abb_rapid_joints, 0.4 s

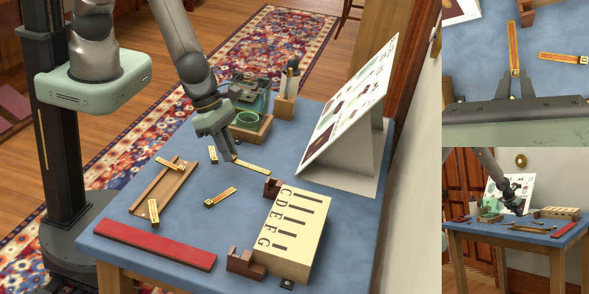R joints 40 31 15 117 34 5 -54, 549 -222 851, 50 -7 -86, -14 -99 -1, 15. Torso joints 468. Camera 829 -1149 1493, -26 80 -54, 93 35 7
MoveAbsJ [40.3,31.3,15.3,117.2,34.2,5.0,-54.2], vmax, fine, tool0;
g_MoveTo 15.1;
Set_torso [468.0];

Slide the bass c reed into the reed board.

MoveAbsJ [48.7,35.8,16.5,105.7,28.7,16.5,-62.2], vmax, fine, tool0;
g_MoveTo 0.0;
